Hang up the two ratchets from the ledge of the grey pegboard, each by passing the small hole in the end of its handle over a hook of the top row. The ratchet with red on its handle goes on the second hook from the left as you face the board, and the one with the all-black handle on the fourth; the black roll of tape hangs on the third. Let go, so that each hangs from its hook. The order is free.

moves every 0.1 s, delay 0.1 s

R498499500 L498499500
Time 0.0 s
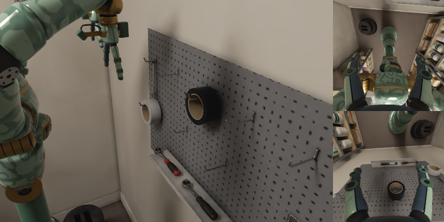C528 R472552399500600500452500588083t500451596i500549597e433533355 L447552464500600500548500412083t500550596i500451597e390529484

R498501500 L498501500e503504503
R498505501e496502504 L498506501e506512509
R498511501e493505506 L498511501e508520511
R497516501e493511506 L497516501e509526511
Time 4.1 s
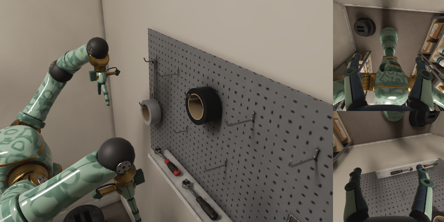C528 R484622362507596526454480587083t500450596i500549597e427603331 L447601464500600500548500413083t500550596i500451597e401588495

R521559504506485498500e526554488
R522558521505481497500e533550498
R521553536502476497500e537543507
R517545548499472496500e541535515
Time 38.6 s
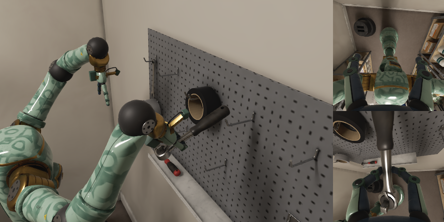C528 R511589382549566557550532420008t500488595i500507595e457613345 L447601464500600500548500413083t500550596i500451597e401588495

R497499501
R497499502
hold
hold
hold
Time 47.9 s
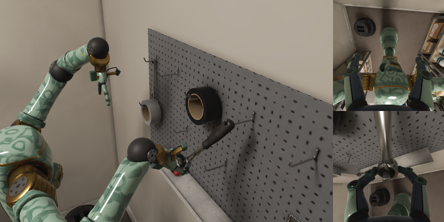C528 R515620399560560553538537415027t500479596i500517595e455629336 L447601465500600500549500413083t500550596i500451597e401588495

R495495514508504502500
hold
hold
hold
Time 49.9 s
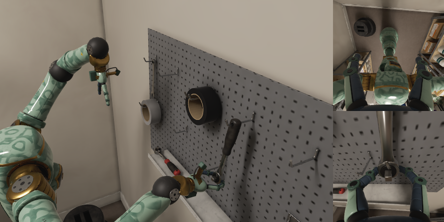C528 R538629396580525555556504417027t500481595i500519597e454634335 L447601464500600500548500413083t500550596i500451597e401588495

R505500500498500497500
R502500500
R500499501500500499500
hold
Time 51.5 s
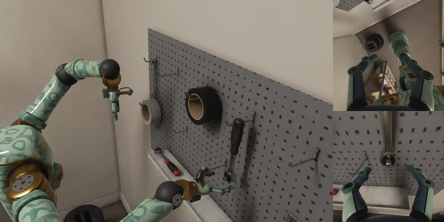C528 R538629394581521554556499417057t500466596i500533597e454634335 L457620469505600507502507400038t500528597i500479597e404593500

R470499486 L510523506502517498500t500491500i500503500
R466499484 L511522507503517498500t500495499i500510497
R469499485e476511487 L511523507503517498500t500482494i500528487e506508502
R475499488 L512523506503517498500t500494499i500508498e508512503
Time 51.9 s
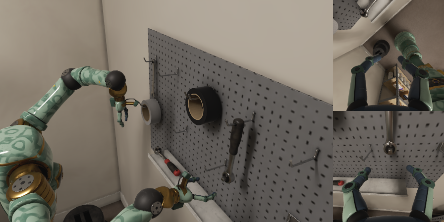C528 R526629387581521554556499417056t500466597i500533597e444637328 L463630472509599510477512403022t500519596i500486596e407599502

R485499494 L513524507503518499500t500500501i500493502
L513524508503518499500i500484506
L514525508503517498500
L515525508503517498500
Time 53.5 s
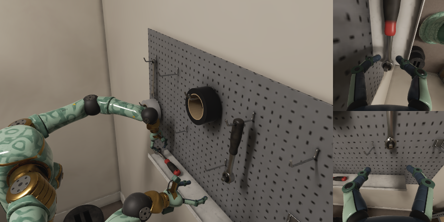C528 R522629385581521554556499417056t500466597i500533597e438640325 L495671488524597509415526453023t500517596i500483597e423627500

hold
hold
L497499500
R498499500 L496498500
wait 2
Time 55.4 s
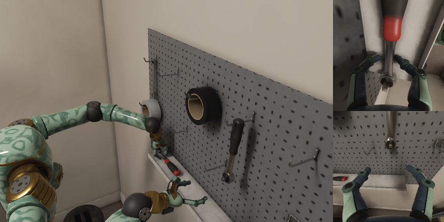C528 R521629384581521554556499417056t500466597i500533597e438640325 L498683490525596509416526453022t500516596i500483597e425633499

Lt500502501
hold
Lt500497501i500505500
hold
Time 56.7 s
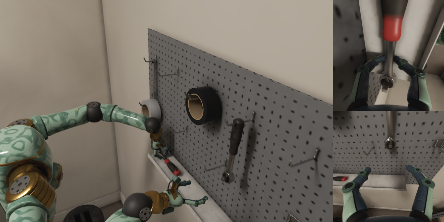C528 R522629385581521554556499417056t500466597i500533597e438640325 L498683490524597509416526453010t500513595i500492597e425634499

hold
Lt500476486
L498495500
L498490500
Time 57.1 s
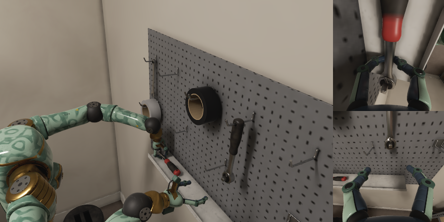C528 R522629385581521554556499417056t500466597i500533597e438640325 L498683490524597509416526453008t500511594i500492596e425634499

L498485500
L498483500
L497484500
L497487500
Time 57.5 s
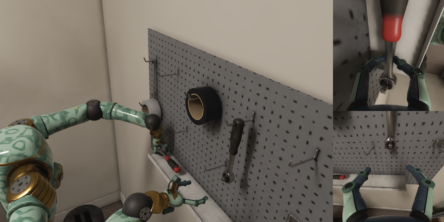C528 R522629385581521554556499417056t500466597i500533597e438640325 L498678490524596509416526453008t500511595i500492596e425631499

hold
L498497501
hold
L498498500
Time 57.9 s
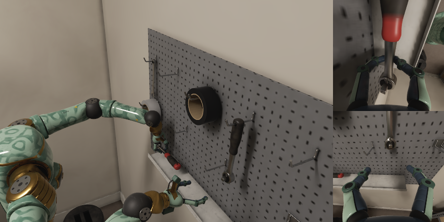C528 R522629385581521554556499417056t500466597i500533597e438640325 L498675490525596509416526453008t500511595i500492596e425630499

L496497499
L487491495
L477484490
L467477485
L462473481
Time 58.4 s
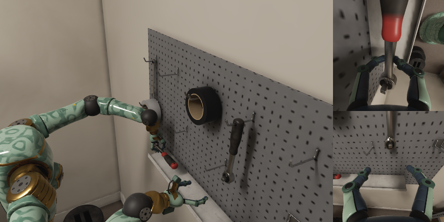C528 R522629385581521554556499417056t500466597i500533597e438640325 L493672487525596510416526453008t500511595i500492596e422627502

L465476483
L473481487
L485489493
L494496498
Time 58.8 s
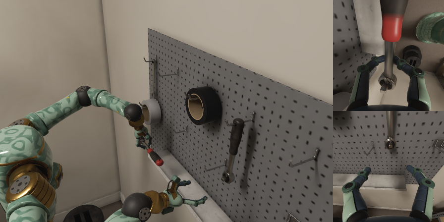C528 R522629384581521554556499417056t500466597i500533597e438640325 L480662480525596510416527453008t500511595i500492596e414620508

hold
hold
L496493499500496499500
L495488498500491497500
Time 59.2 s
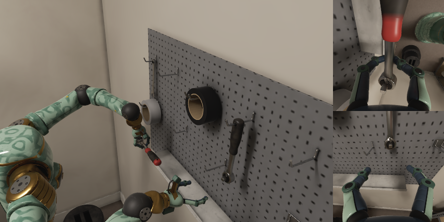C528 R522630385581521554556499417056t500466597i500533597e438640325 L479662479525596510416526453008t500511595i500492596e414619508

L494484496499487495500
L493482496499485494500
L492480496500484494500
L492480495500484494500
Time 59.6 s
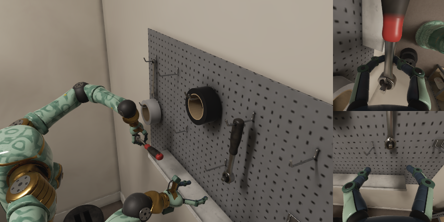C528 R522629384581521554556499417056t500466597i500533597e438640325 L477656478529595514427531439008t500511595i500492596e413616508

L492480495499483493500
L493480495499483493500
L493480496500483494500
L492480495500484494500
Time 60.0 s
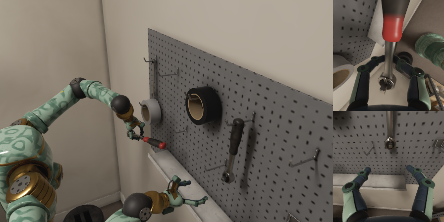C528 R522629384581521554556499417056t500466597i500533597e438640325 L475647476534592521448537423008t500511595i500492596e411610507

L492480495500484494500
L492479495499483494500e498484490
L492477495499483494500
L492476495500484494500
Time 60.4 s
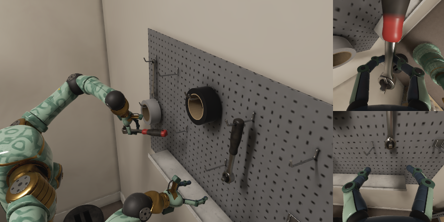C528 R522629385581521554556499417056t500466597i500533597e438640325 L472639473535589529472540413007t500511595i500492596e410604503

L491475494500484493500
L491474494499483493500
L490471494499483494500t500477485i500531474
L490469494500484494500i500524480
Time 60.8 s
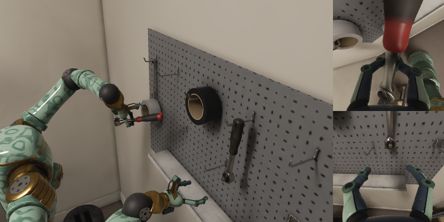C528 R522629384581521554556499417056t500466597i500533597e438640325 L469628471535586538499541409000t500506593i500501591e409597499

L489465493500484494500e494480481
L487462492499483494500i500524479e488474476
L486457491499483494500t500480487i500525477e483471470
L485454491500484494500e485476469
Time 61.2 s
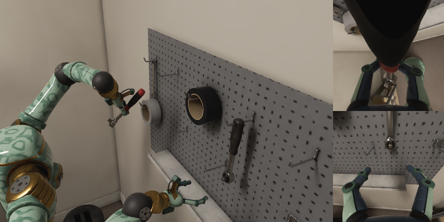C528 R522629385581521554556499417056t500466597i500533597e438640325 L465614468532583546525539411000t500506593i500501593e406588491

L487454491500485494500e492483472
L491458494500486494500t500479485e497489474
L500470501500490496500e503495478
L509483506500494498500e507500482
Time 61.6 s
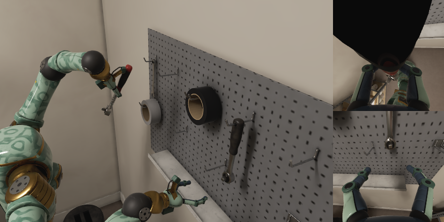C528 R522629384581521554556499417056t500466597i500533597e438640325 L461595464528580553548536420000t500506594i500502592e401580478

L513493509500497499500e508501486
L512498508e508502491
L506499505i500524478e506502496
Le503502498
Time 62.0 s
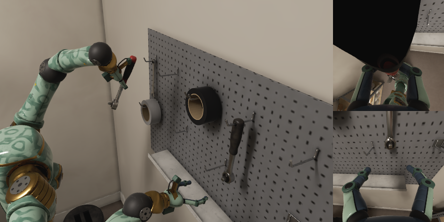C528 R522629385581521554556499417056t500466597i500533597e438640325 L466591467527580554553535423000t500506594i500502592e404580473

hold
hold
hold
L498500500
L497503500498501501500t500478484
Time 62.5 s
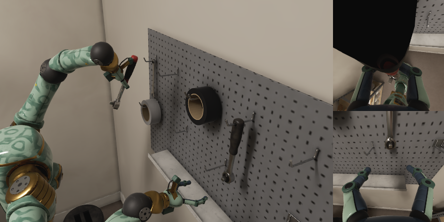C528 R522629384581521554556499417056t500466597i500533597e438640325 L467591467527580554553535423000t500506594i500502592e404580473

L496507500497504504500
L495512500495507507500t500479485i500525477
L495517500493509509500
L495519500492511511500
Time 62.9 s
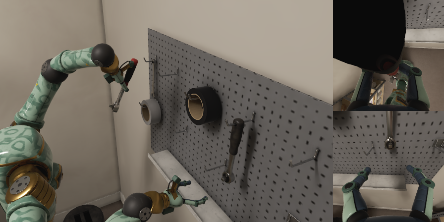C528 R522629384581521554556499417056t500466597i500533597e438640325 L466594467525583549547534418000t500506594i500502592e404581475

L495520499492511511500
L495520499493511511500e502504509
L495520499493512510500e501503507
L496520499494513509500e503507509
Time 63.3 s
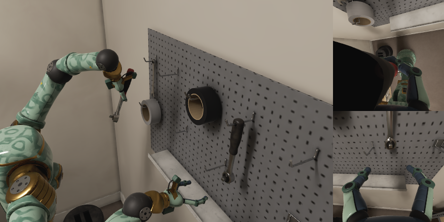C528 R522629385581521554556499417056t500466597i500533597e438640325 L465603466518592536527530409000t500506594i500502593e405583481

L497521500495513509500e507510510
L499521500496514508500
L500520500497516507500
L501520499498516506500
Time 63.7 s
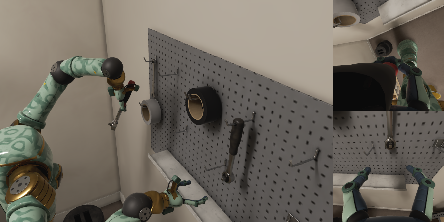C528 R522629385581521554556499417056t500466597i500533597e438640325 L465613465512596525504525403000t500506594i500502593e407587486

L502520499499516504500
L502519500500517504500
L503519500500517503500
L503520500500517503500
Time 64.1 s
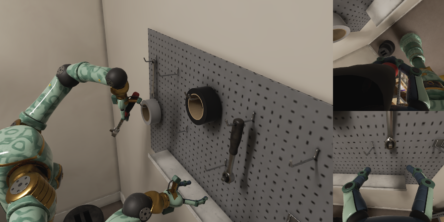C528 R522629384581521554556499417056t500466597i500533597e438640325 L466622465510597521478523405000t500506594i500502593e410591490

L504520500501517502500
L505520501501517502500
L505521501501517502500
L506522502501517502500
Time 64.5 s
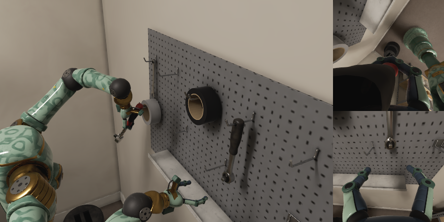C528 R522629384581521554556499417056t500466597i500533597e438640325 L469632465512597519454523414000t500506594i500502593e412596493

L507524502501517501500
L509526503502517500500
L512527504502517499500
L514529505502517498500
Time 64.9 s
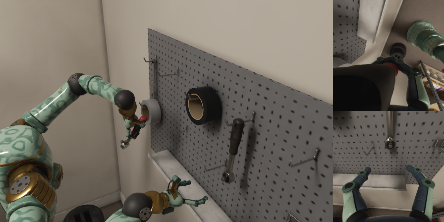C528 R522629385581521554556499417056t500466597i500533597e438640325 L473643466515597518433523429000t500506594i500502593e416602496

L515532505502516498500
L514530505502515498500
L512524505502513498500
L507515504501508498500
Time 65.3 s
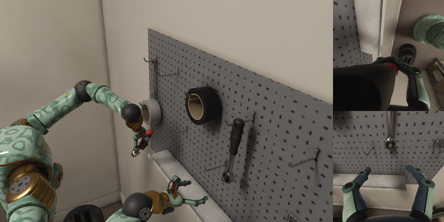C528 R522629385581521554556499417056t500466597i500533597e438640325 L481657468522596516419527448000t500506594i500502593e420611497

L501505502501503499500
L498500501
hold
hold
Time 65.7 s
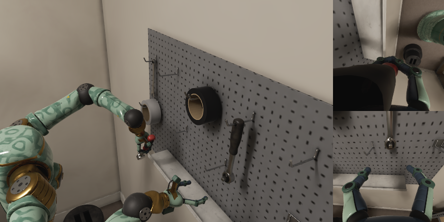C528 R522629384581521554556499417056t500466597i500533597e438640325 L483661469524596516416529455000t500506594i500502593e421613498

L504497506
L511496512
L517495516
L520495519
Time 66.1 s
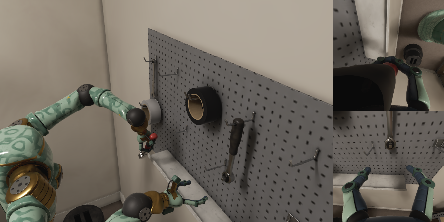C528 R522629384581521554556499417056t500466597i500533597e438640325 L486660471524596516416529455000t500506594i500502593e421614497

L520497519
L519498518
L518500516
L516503515
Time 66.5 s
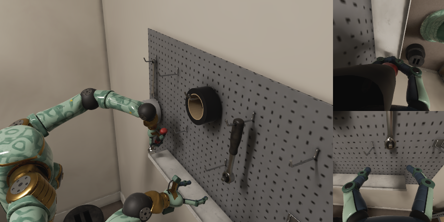C528 R522629385581521554556499417056t500466597i500533597e438640325 L495660479524596516416529455000t500506594i500502593e425617494

L511507511
L506510507
L502512504
L499512502
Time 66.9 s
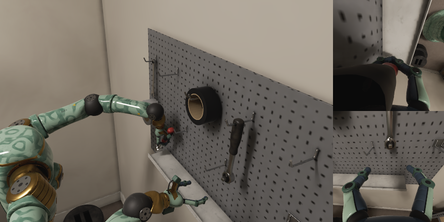C528 R522629384581521554556499417056t500466597i500533597e438640325 L501663484524596516416529455000t500506594i500502593e428622490

L497510500
L497507500500500499500
L497505500
L497504501
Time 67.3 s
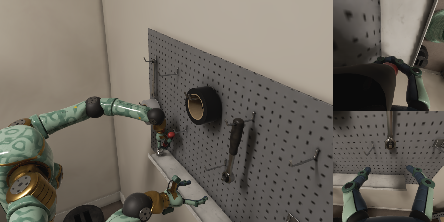C528 R522629384581521554556499417056t500466597i500533597e438640325 L502668484525596516416529455000t500506594i500502593e429624491

L498502501
hold
hold
L498500499499504499500
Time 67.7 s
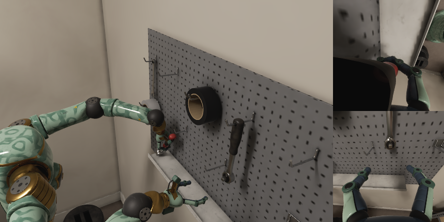C528 R522629384581521554556499417056t500466597i500533597e438640325 L502669484525596516416529455000t500506594i500502593e429625491

L499501497499507497500
L500502495498510495500
L501503494498512495500
L501505494499513496500t500481488i500522481
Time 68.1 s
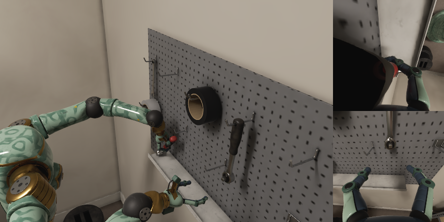C528 R522629384581521554556499417056t500466597i500533597e438640325 L502670483530595512413532462000t500506594i500502593e428625493

L501507493499512497500t500488494i500515490
L501508493498509499500t500491496i500510494
L501509494498506501500t500489495i500512493
L501509495497501502500t500486493i500515490
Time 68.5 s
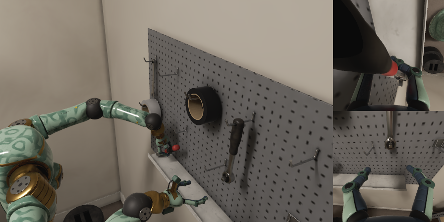C528 R522629384581521554556499417056t500466597i500533597e438640325 L504673480535594505409535477000t500507595i500502593e427628494

L500510495496495502500t500484490i500518486
L500510496495491502500t500482488i500521482
L499510498495488503500t500480486i500524479
L499509498495489503500t500478484i500525475
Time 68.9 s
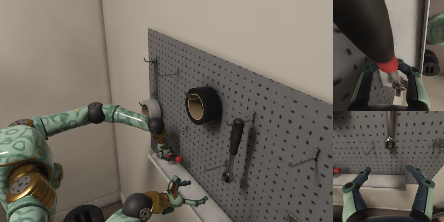C528 R522629384581521554556499417056t500466597i500533597e438640325 L505678477532595501410531470000t500507595i500501593e430632491

L499508498495491502500i500525476
L498506498496493501500i500525476
L498503499497495500500
L497501500
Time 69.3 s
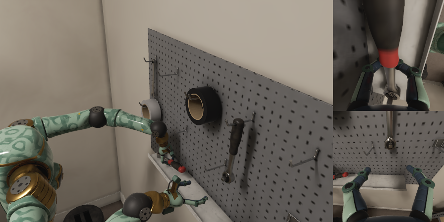C528 R522629384581521554556499417056t500466597i500533597e438640325 L506682476529596498414525456000t500506595i500502593e431634489

L497500500500499500500
hold
hold
L498498501
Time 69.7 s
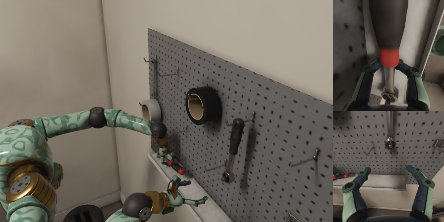C528 R522629384581521554556499417056t500466597i500533597e438640325 L506683476529596498415524453000t500506595i500502593e431635489

hold
Lt500480486i500523480
Lt500492495i500508494
Lt500507501i500488503
Lt500512502i500480504
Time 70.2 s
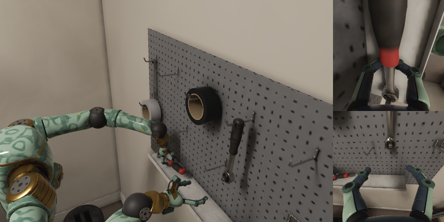C528 R522629384581521554556499417056t500466597i500533597e438640325 L506683476529596498415524453000t500507595i500502593e431635489

Lt500514502
Lt500511501i500485502
Lt500508500i500493500
L497500500i500497500
